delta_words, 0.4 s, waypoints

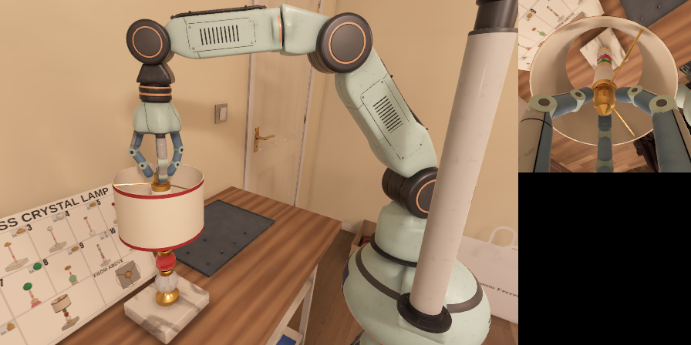R -196 227 562, 0 100 0, 100 0 -9, 31, tips 0 -24 146, 20 12 147, -20 12 147. Base. Camera 612, 2 35 93, 100 -7 0

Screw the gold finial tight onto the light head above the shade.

R right 0 ccw 1 close 10t500504500i496497500m505497500 B500500500
